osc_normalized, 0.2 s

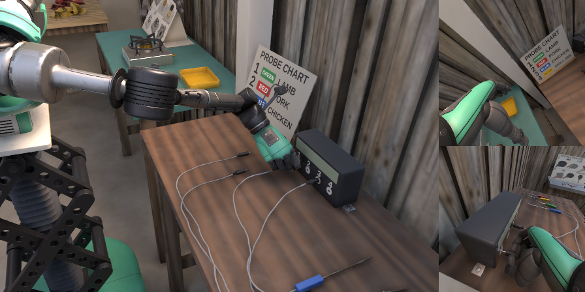R 648 -325 28, 46 -1 -89, -1 -100 0, 1, tips 17 34 106, 19 57 108, 7 45 65, -10 43 58, -21 41 53. L 446 142 355, 0 0 -100, -100 0 0, 96, tips 15 12 123, 21 -106 124, 4 -106 125, -13 -107 122, -28 -104 102. Base. Camera 154 -983 621, 33 77 -55, 92 -39 0

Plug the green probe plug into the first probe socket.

[0.003, 0.002, 0.002, 0.000, 0.000, 0.000, 1.00, 0.000, 0.000, 0.000, 0.000, 0.000, 0.000, 0.000, -0.003, 0.006, 0.000, 0.000, 0.000, 0.000, 0.000, 0.000, 0.000, 0.000, 0.000, 0.000, 0.000, 0.000, -1.00, 0.000, 0.000, 0.000, 0.000, 0.000, 0.000, 0.000, 0.000, 0.000, 0.000, 0.000, 0.000, 0.000, 0.000, 0.000, 0.000, 0.000, 0.000]
